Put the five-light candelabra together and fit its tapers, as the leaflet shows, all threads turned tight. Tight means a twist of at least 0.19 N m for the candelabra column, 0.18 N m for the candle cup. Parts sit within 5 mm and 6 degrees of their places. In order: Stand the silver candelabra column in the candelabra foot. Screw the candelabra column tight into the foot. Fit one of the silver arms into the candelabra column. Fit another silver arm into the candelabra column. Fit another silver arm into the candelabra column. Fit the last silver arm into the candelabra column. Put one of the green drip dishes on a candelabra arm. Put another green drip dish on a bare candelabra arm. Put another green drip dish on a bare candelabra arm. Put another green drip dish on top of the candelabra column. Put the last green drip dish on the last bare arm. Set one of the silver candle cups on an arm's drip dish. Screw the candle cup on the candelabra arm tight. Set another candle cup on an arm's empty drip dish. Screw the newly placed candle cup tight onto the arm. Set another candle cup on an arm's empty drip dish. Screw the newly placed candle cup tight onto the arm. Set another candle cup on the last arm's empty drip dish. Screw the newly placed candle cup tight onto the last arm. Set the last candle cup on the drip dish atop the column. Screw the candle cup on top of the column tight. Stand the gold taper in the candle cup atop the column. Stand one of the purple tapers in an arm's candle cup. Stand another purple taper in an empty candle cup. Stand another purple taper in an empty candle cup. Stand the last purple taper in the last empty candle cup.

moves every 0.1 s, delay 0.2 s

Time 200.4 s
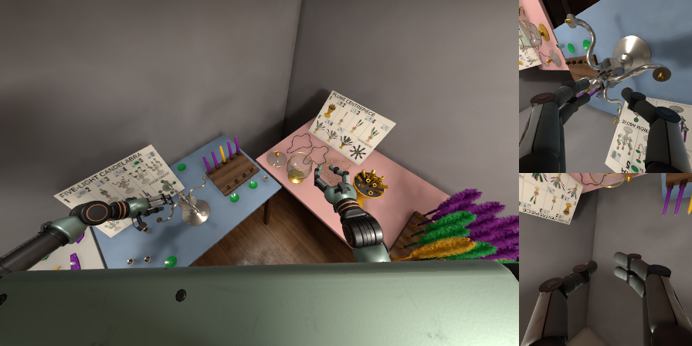C557 R558629334490525596402517485023t500480645i512520647m488520647e577620199 L405669314539582541420553472051t500535646i512467647m488467647e368582222

L493534451489503509500
L485541453489497509500
L481546459489492510500
L481549463490489510500
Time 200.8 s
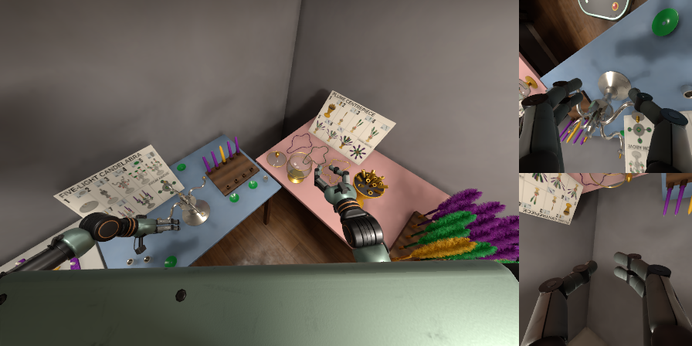C557 R558629334490525596402517485023t500480645i512520647m488520647e577620199 L407681290528594519407531483067t500542646i512459647m488459647e372586213

L482549469491488511500
L483548473491489511500
L489537482492491510500
L493524489494494507500
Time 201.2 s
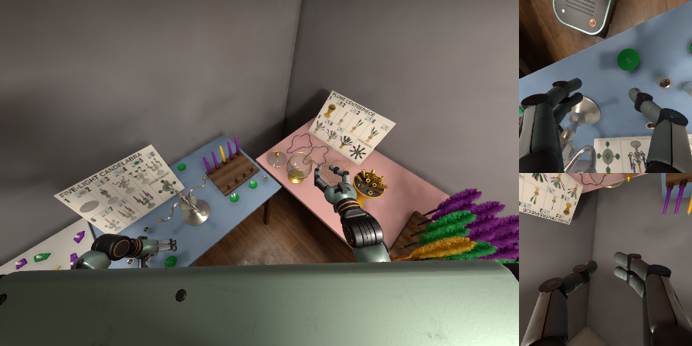C557 R558629334490525596402517485023t500480645i512520647m488520647e577620199 L400699277514599510407517468067t500543646i512459647m488459647e383599205

L496513494497497505500
L498507496498498503500
L499504498
hold
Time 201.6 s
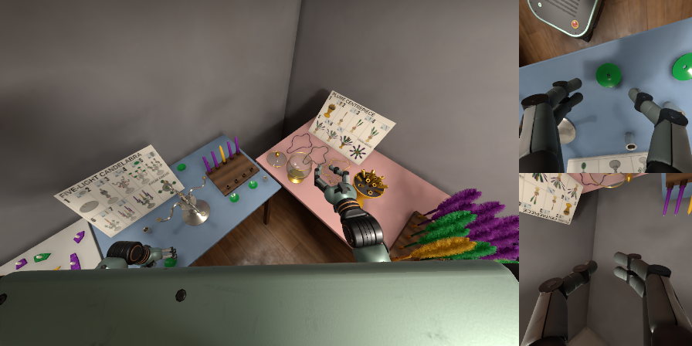C557 R558629334490525596402517485023t500480645i512520647m488520647e577620199 L396711271503600502409504458067t500543646i512459647m488459647e394609204

hold
hold
hold
L501513500500496501500
L501527500500492501500
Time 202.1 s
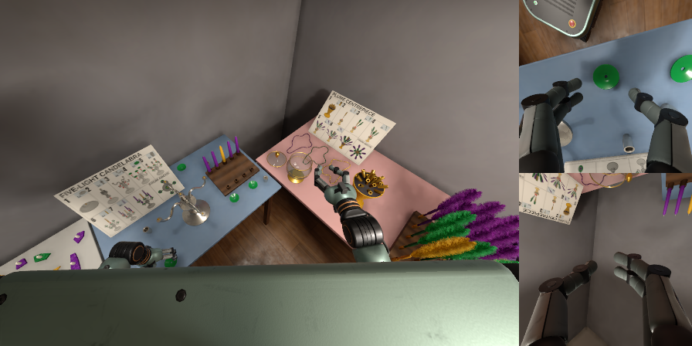C557 R558629334490525596402517485023t500480645i512520647m488520647e577620199 L395713270502600501410502457067t500543646i512459647m488459647e395610204

L501532499500493500500
L501528500500496500500
L501521500
L501514500
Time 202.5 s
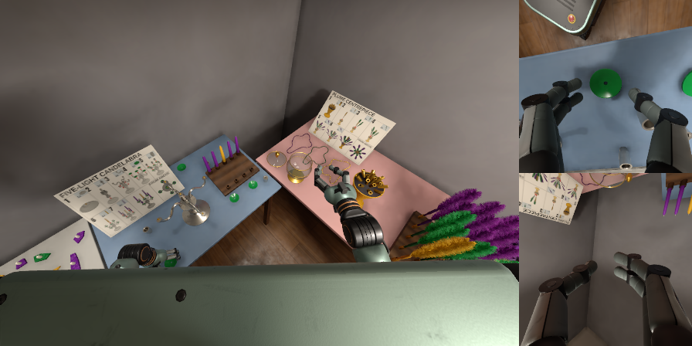C557 R558629334490525596402517485023t500480645i512520647m488520647e577620199 L395723270502600501414502450067t500543646i512459647m488459647e401616207

L500507500
L500504499
hold
hold
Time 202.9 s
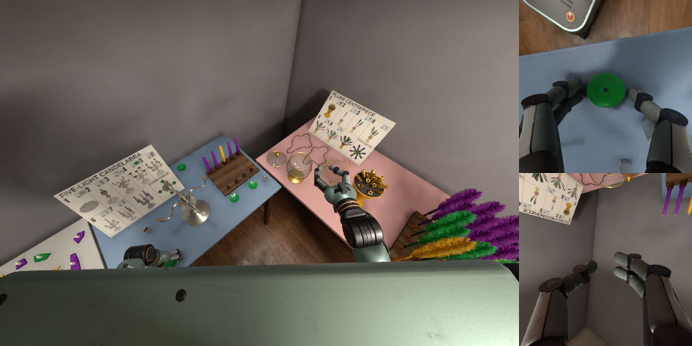C557 R558629334490525596402517485023t500480645i512520647m488520647e577620199 L395729271502600501414502449067t500542645i512459647m488459647e405619210

hold
Lt500496500i500504500m500504500
Lt500495500i500505500m500505500
Li500505500
Lt500495500i500505500m500505500
Lt500495500i500505500m500505500
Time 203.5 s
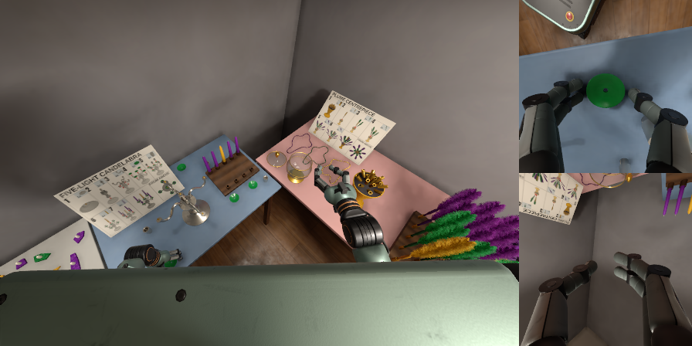C557 R558629334490525596402517485023t500480645i512520647m488520647e577620199 L395729271501600501414501449064t500541645i512461647m488460647e405619210

Lt500495500i500505500m500505500
Lt500495500i500505500m500505500
Lt500495500i500505500m500505500
Lt500495500i500505500m500505500
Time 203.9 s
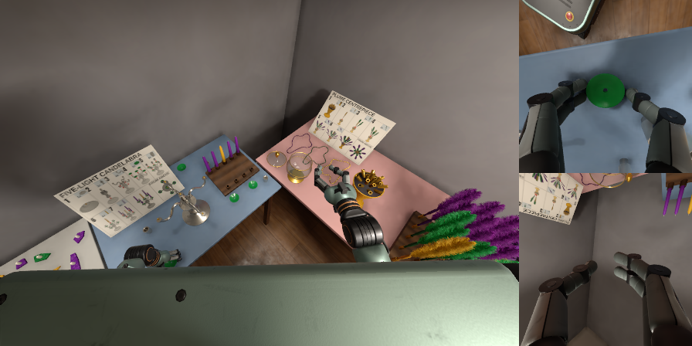C557 R558629334490525596402517485023t500480645i512520647m488520647e577620199 L395729271501600501414501449056t500538646i512467647m488465647e405619210

Lt500499500i500501500m500506500
Lm500506500
Lm500502500
Lt500494499i500505499m500503499
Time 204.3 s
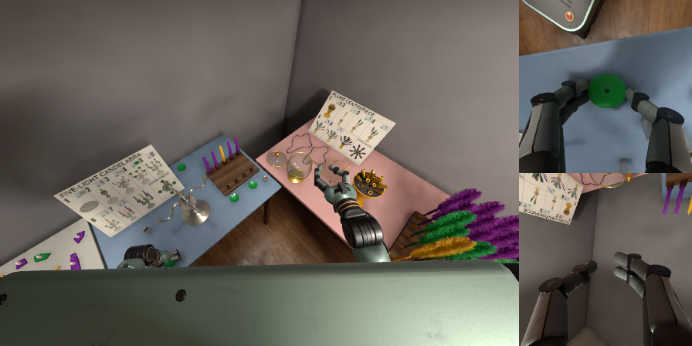C557 R558629334490525596402517485023t500480645i512520647m488520647e577620199 L395729271501600501414501449051t500538646i512470647m488470647e405619210

L499501499t500488498i500508498m500507498
Lt500484497i500511498m500510498
hold
Li500510498m500510498
hold
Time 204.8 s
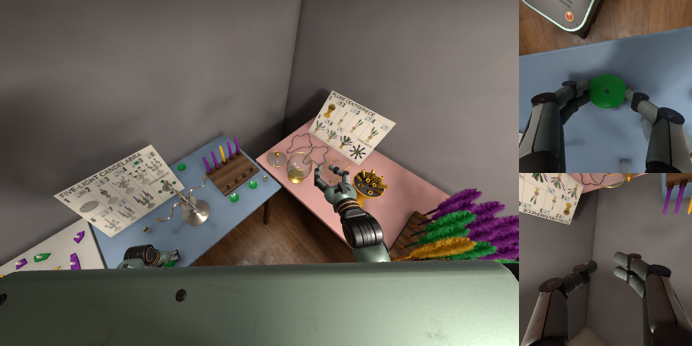C557 R558629334490525596402517485023t500480645i512520647m488520647e577620199 L395729270501600500414501449048t500536645i512471646m488471646e405619210

hold
L501493500
L501485500501501500500
L501477504501505500500
L503470509500509500500
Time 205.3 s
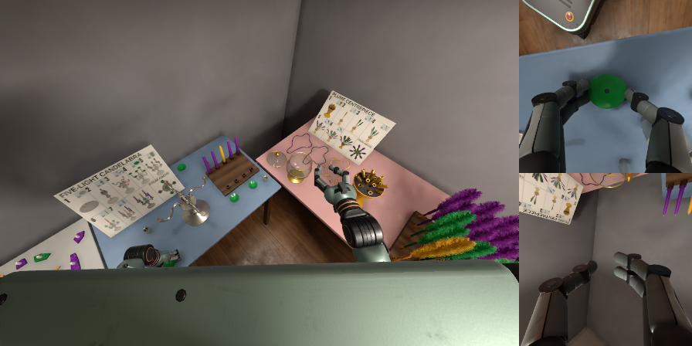C557 R558629334490525596402517485023t500480645i512520647m488520647e577620199 L395728270501600501414501449047t500536645i512471647m488471647e405619210

L504459516500512500500
L505449522500516500500
L505444524500518500500
L505439525500519500500
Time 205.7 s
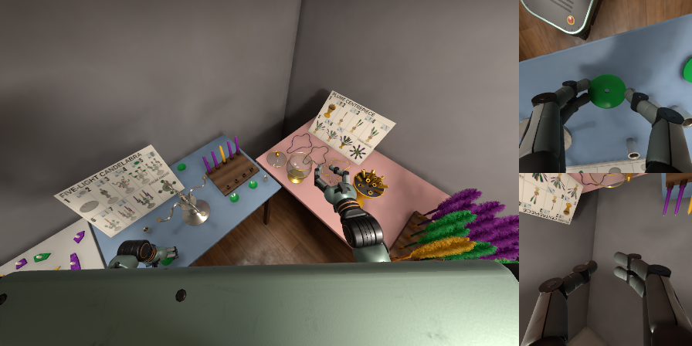C557 R558629334490525596402517485023t500480645i512520647m488520647e577620199 L396715274501600501409502459047t500536645i512471647m488471647e399614207

L504438525500519499500
L503441526500517499500
L500445532500513499500
L496453538500508499500
